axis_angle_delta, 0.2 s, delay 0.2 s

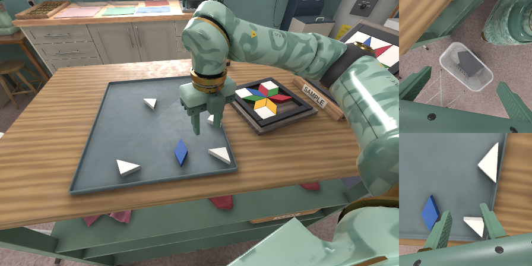R 418 -195 1003, 0 -1 -100, -4 -100 1, 47. L 300 317 1082, 1 0 -100, -97 -26 -1, 110. Base. Head -28 48. Camera 161 -37 1310, 59 -32 -74, -47 -88 0

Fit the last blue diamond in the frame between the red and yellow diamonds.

right position: -0.2 7.3 -1.0; rotation: -0.07 0.03 1.00 0.5
left position: 0.0 0.0 0.0; rotation: -0.99 0.16 0.01 0.1
base: 0.0 0.0 0.0
